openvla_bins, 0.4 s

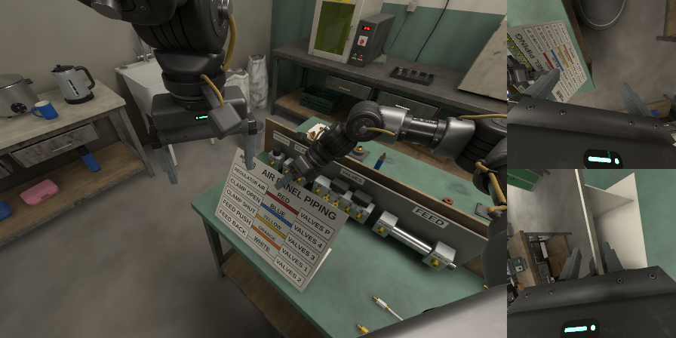R 92 47 672, -62 59 52, 59 -9 80, 40. L -67 -2 347, 0 71 70, -97 18 -18, 110. Base. Head -15 45. Camera 753, 0 -71 -70

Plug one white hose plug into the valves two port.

128 129 129 128 128 128 0 128 128 128 128 128 128 255 128 128 128 128 128
